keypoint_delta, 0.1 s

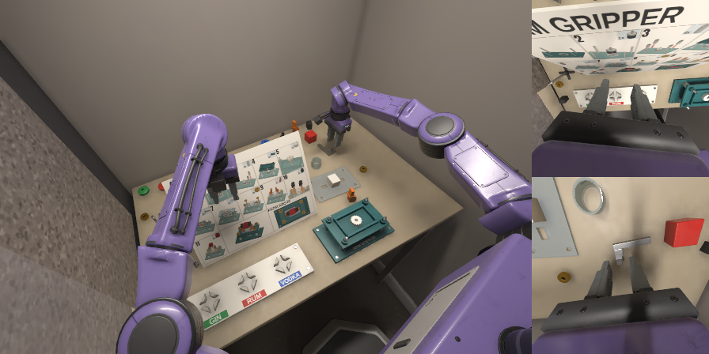R 233 681 748, 0 100 0, -50 0 87, 32. L -142 513 372, 0 100 0, 98 0 20, 40. Base. Camera 747, -5 77 64, 100 7 0

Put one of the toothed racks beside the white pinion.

R500500500 L501502500500500500500499500 B500500500
